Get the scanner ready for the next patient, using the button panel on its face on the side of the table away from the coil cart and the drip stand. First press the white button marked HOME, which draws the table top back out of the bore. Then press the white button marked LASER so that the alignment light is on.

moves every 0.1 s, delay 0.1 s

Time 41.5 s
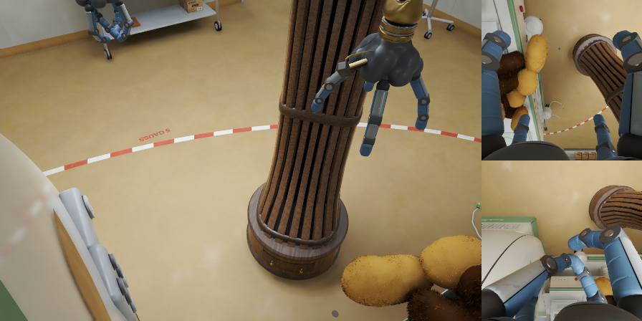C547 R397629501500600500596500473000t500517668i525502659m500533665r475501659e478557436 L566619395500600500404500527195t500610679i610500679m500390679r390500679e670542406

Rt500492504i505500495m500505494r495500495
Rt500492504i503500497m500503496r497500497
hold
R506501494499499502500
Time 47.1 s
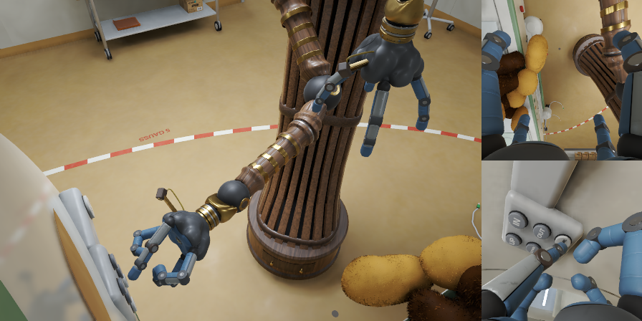C547 R442671328429500429520596480015t500500679i535500632m500534632r466500632e556650458 L566619394500600500404500527195t500610679i610500679m500390679r390500679e670542406

Re491499494
Rt500496502
R495502500t500495502 L497500501
R496502500t500494503
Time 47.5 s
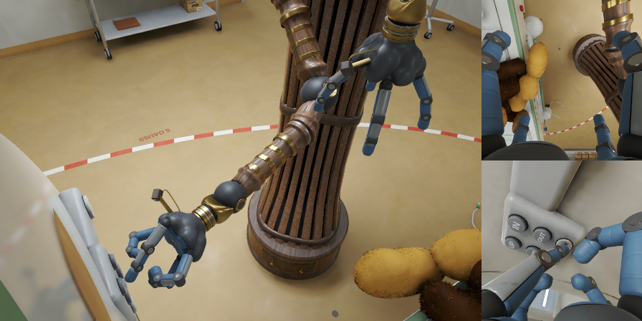C547 R441670327430499429520596480011t500504677i535500632m500534632r466500632e554651457 L567619395500600500404500527195t500610679i610500679m500390679r390500679e670542406

R503502505t500493504
R512501509
R520499503t500494503 L499499502
R526499493t500501500
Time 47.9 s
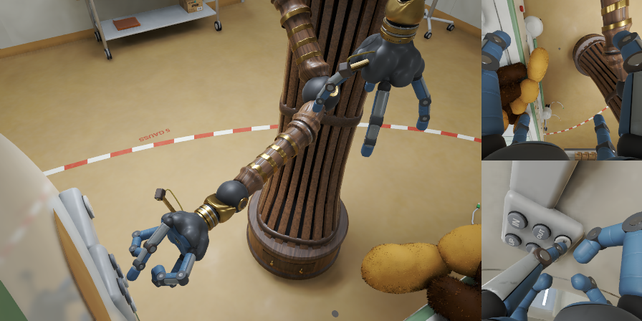C547 R443671328430500429520596480017t500498680i535500632m500534632r466500632e557651459 L566619394500600500404500527195t500610679i610500679m500390679r390500679e669542406

R522498483t500503499
R514499477t500503498e492472475 L500499502
R501499480e484480478
R490500487e480489484
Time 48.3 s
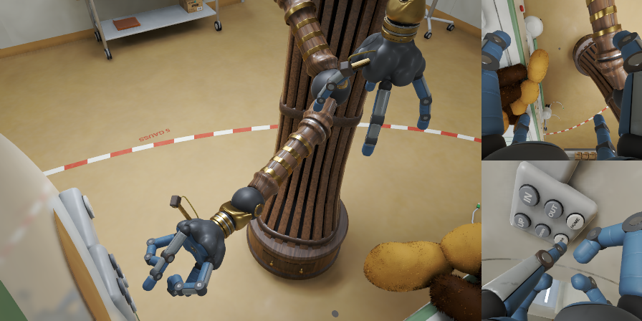C547 R452670321430499429519596480015t500500679i535500632m500534632r466500632e560642453 L567619395500600500404500527195t500610679i610500679m500390679r390500679e670542406

R484500492e479495487
R485498494e480496489 L498499503
R498499502e493499496
R513499511t500499501e509501504
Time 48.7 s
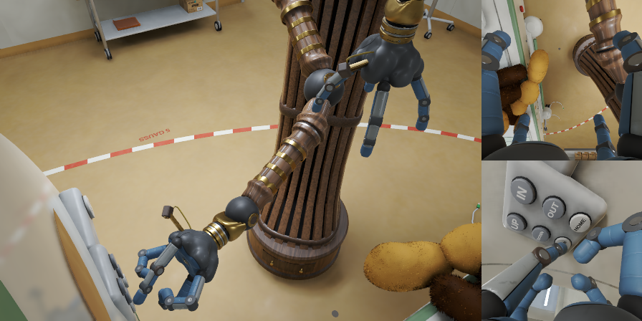C547 R447671315429500429520596480013t500502677i535500632m500534632r466500632e554639448 L566619394500600500404500527195t500610679i610500679m500390679r390500679e669542406

R523498516500500502500t500498502e518504511
R529497520500499504500t500500501e523507516
R532498525500499509500e523515523
R534499528499498514500e519522529
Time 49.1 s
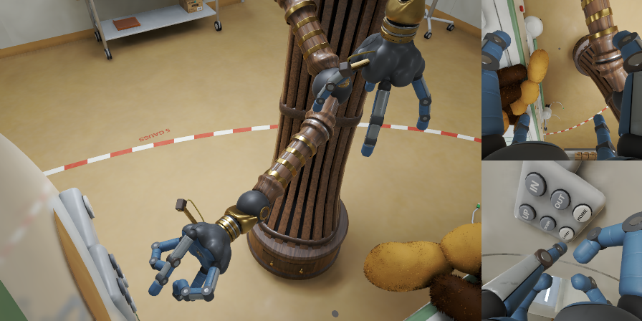C547 R457670321430498428517597480015t500500679i535500632m500534632r466500632e563642455 L567619395500600500404500527195t500610679i610500679m500390679r390500679e670542406

R535499529499497517500t500500499
R535498528499497518500
R536498528498497518500
R536498527498497518500
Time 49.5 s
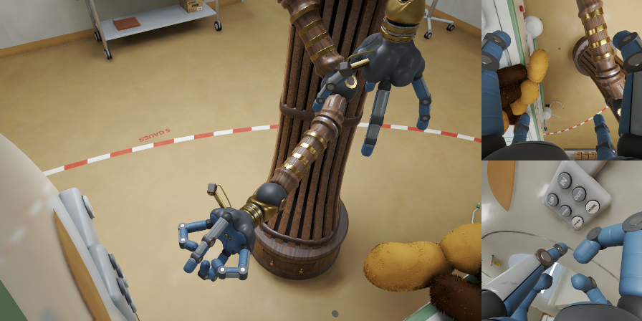C547 R473669333436482425495598480014t500500678i535500632m500534632r466500632e572653471 L566619395500600500404500527195t500610679i610500679m500390679r390500679e669542406

R530498524499497515500
R523498518498498511500
R513499511498499507500
hold
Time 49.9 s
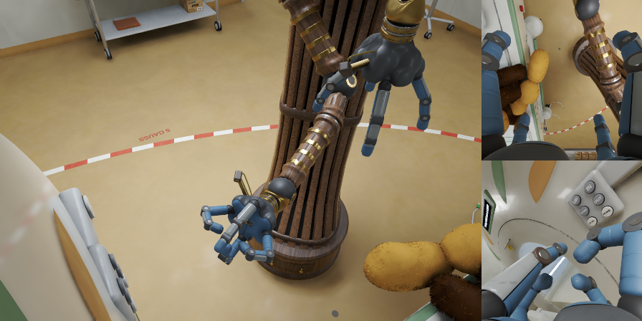C547 R487667342445467423475594478015t500500678i535500632m500534632r466500632e576660483 L567619395500600500404500527195t500610679i610500679m500390679r390500679e670542406

R499500502
R498499502500500500500
hold
hold
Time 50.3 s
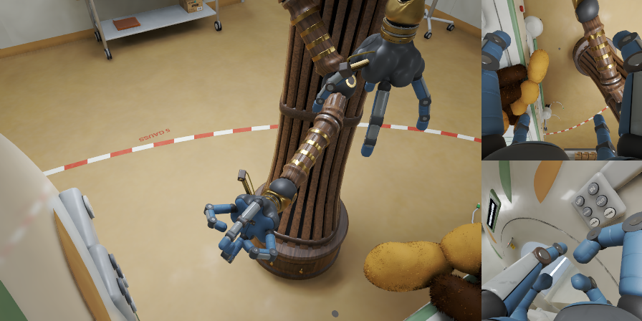C547 R488668343446466423472593478015t500500678i535500632m500534632r466500632e576661484 L566619394500600500404500527195t500610679i610500679m500390679r390500679e669542406

R500499502t500489505i502500509m500502509r497500509
Rt500456512i518500532m500518532r481500532
Rt500419508i549500545m500549545r450500545
Rt500410496i562500535m500562535r438500535
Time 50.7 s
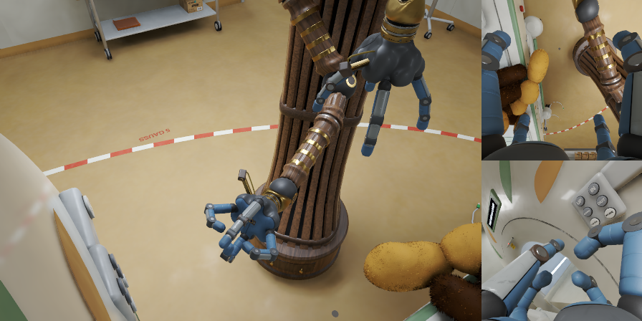C547 R489667343446466423472593478035t500484685i538500645m500538645r461500646e577661484 L567619395500600500404500527195t500610679i610500679m500390679r390500679e670542406

Rt500440490i555499514m500555514r446500513
hold
Rt500489495i513500498m500513498r487500498
Rt500493497
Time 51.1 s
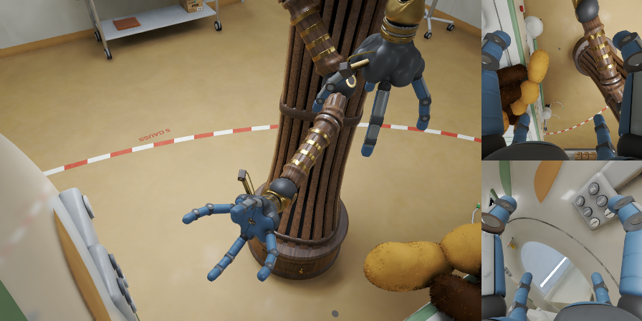C547 R488668343446466423472593478190t500396681i606500680m500606680r395500680e576661484 L566619395500600500404500527195t500610679i610500679m500390679r390500679e669542406

hold
hold
hold
Rt500501500
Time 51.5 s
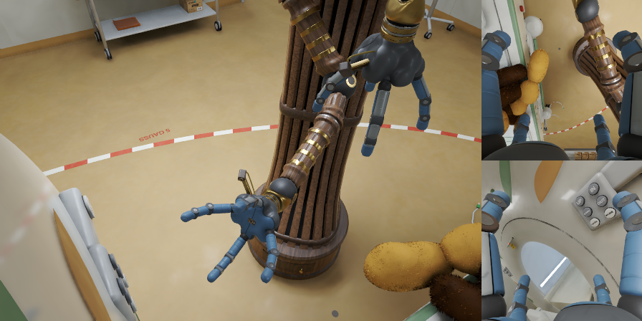C547 R488667343446466423472593478195t500389678i610500679m500609679r390500679e576661484 L567619395500600500404500527195t500610679i610500679m500390679r390500679e670542406

hold
hold
hold
hold
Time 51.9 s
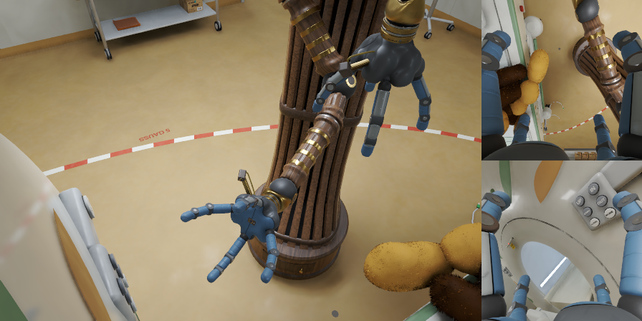C547 R488668343446466423472593478195t500390678i610500679m500609679r390500679e576661484 L566619395500600500404500527195t500610679i610500679m500390679r390500679e669542406

hold
hold
hold
hold
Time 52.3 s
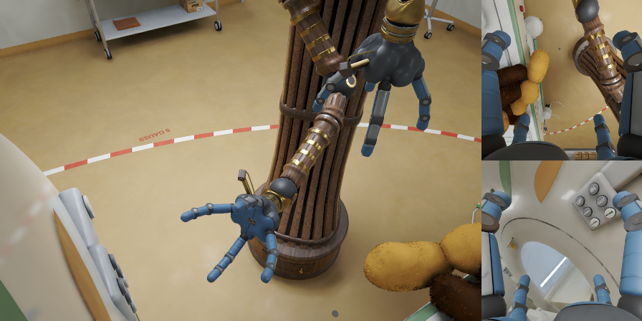C547 R488667343446466423472593478195t500390678i610500679m500609679r390500679e576661484 L567619395500600500404500527195t500610679i610500679m500390679r390500679e669542406

done
